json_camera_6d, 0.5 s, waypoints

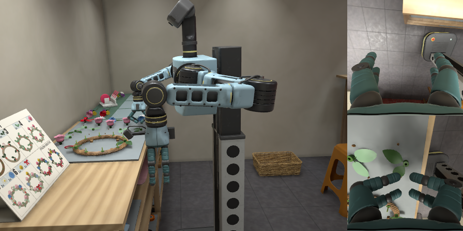R -197 50 1686, 4 99 14, 100 -3 -4, 14, tips 19 -15 109, 19 15 109, -19 15 109, -19 -15 109. L -41 155 829, 5 97 25, -5 -25 97, 112, tips 19 66 131, 19 -66 131, -19 -66 131, -19 66 131. Base. Camera 513, -5 -97 -25
{"right": {"position": [-0.197, 0.050, 1.686], "rotation": [0.039, -0.146, 0.989, 0.998, -0.034, -0.045], "gripper": 0.014, "thumb": [0.019, -0.015, 0.109], "index": [0.019, 0.015, 0.109], "middle": [-0.019, 0.015, 0.109], "ring": [-0.019, -0.015, 0.109]}, "left": {"position": [-0.041, 0.155, 0.829], "rotation": [-0.997, 0.061, -0.039, -0.053, -0.247, 0.968], "gripper": 0.112, "thumb": [0.019, 0.066, 0.131], "index": [0.019, -0.066, 0.131], "middle": [-0.019, -0.066, 0.131], "ring": [-0.019, 0.066, 0.131]}, "base": [0.000, 0.000, 0.000]}

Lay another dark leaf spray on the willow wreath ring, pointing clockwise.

{"right": {"position": [-0.193, 0.083, 1.695], "rotation": [0.039, -0.145, 0.989, 0.998, -0.034, -0.045], "gripper": 0.014, "thumb": [0.019, -0.015, 0.109], "index": [0.019, 0.015, 0.109], "middle": [-0.019, 0.015, 0.109], "ring": [-0.019, -0.015, 0.109]}, "left": {"position": [-0.041, 0.154, 0.829], "rotation": [-0.997, 0.061, -0.039, -0.053, -0.247, 0.968], "gripper": 0.112, "thumb": [0.019, 0.066, 0.131], "index": [0.019, -0.066, 0.131], "middle": [-0.019, -0.066, 0.131], "ring": [-0.019, 0.066, 0.131]}, "base": [0.000, 0.000, 0.000]}
